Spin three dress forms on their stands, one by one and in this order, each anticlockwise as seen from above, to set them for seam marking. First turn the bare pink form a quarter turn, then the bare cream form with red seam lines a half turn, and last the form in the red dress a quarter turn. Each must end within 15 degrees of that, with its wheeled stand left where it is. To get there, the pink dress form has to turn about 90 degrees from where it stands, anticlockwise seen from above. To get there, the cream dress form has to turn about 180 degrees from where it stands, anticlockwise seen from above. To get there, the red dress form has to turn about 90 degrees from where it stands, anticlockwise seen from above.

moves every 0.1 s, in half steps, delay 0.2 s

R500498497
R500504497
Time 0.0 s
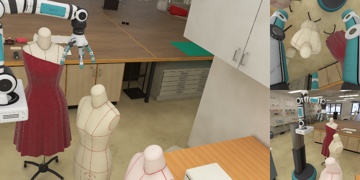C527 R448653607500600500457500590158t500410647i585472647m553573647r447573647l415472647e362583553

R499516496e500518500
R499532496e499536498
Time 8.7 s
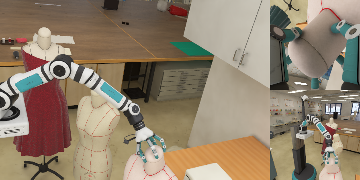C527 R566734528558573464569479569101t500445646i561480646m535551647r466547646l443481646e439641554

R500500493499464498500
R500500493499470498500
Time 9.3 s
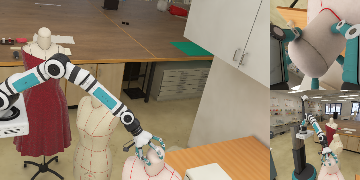C527 R567734526567573485543478588100t500445646i560480646m536551647r467547646l443482646e436639547

R499500496498478497500
R499500496498478497500
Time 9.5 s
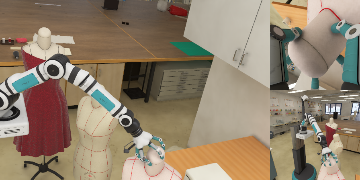C527 R567734526568573490536478591100t500445646i560480646m536551647r467547646l443482646e436639546

R501500494499476498500
R501500494499470498500
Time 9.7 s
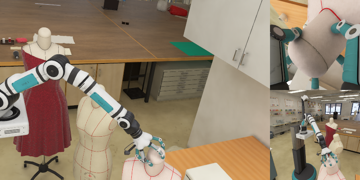C527 R567734526569573495530478593100t500445646i560481646m535551647r467547646l443482646e436639544

R503498493499464498500
R503498493499462498500m481463490r523466488
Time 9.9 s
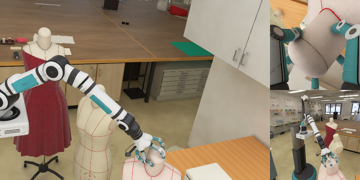C527 R568734526569573502521478595100t500445646i560481646m535551647r467547646l443482646e436640542

R504498492499460496500
R505498494499458496500
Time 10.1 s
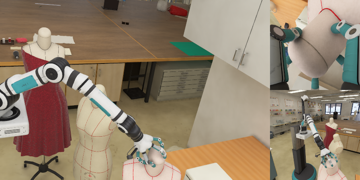C527 R568734525568573511508478597100t500445646i560480647m535551647r467547646l443482646e437642540

R505498494500458497500
R505498494500458497500
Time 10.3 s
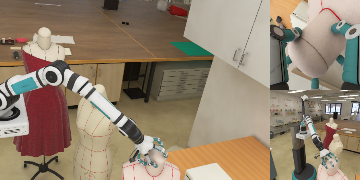C527 R569734525566573520494478597100t500445646i560480646m535551647r467547646l443481646e439645537

R504498495499460496500
R502498496499466496500
